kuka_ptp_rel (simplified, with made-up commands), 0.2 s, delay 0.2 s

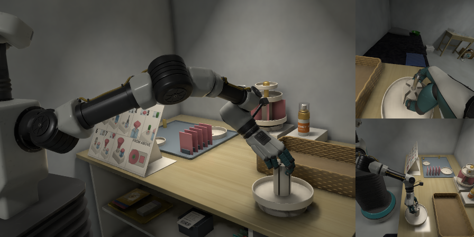R joints -30 120 70 -99 64 -44, 435 -684 937, 34 -24 -91, -57 -82 0, 47, tips 16 15 124, 23 77 125, 5 76 125, -10 40 58, -19 35 59. Torso joints 260. Base. Camera -543 -875 1399, 84 46 -28, 46 -88 -9

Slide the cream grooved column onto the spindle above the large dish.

PTP_REL {A1 -0.14, A2 0.07, A3 -0.08, A4 0.11, A5 -0.08, A6 0.00}
GRIP(33.3)
SET_thumb({thumb_x -1.3, thumb_y -30.2, thumb_z 7.2})
SET_index({index_x 1.3, index_y 14.4, index_z 3.0})
SET_middle({middle_x 0.0, middle_y 12.9, middle_z 4.0})
SET_little({little_x -0.8, little_y 0.9, little_z -0.2})
